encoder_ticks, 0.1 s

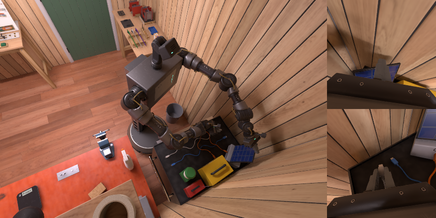R joints 65 0 -95 73 -15 -35 -95, 621 171 68, 59 57 -58, 69 -72 0, 16. L joints 95 6 -109 46 -30 -14 -60, 873 85 273, 82 -17 -54, -20 -98 0, 0. Torso joints 920. Base. Camera 470 -560 1280, -23 42 -88, 77 63 9
2784,2047,962,2879,1876,1649,972,16,3125,2112,806,2573,1702,1887,1370,0,920,0,0,2048

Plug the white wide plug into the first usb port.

2783,2076,1003,2973,1832,1496,1043,0,3124,2111,806,2570,1703,1888,1370,0,920,0,0,2048
